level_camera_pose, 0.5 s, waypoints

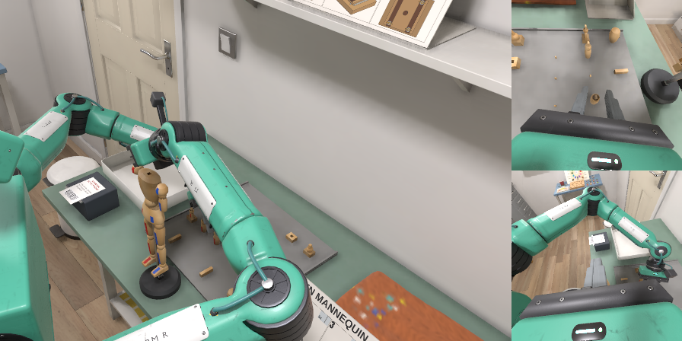R -227 603 867, -56 56 61, 74 0 68, 0. L -64 941 989, 29 71 -64, -91 0 -41, 33. Base. Camera 1795, 3 60 80, 100 -5 0
R443651467444556561574500568000 L484735497529571436409500459033 B500500500

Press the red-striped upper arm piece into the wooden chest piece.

R442654469444556561574500567000 L484735497530571436409500458033
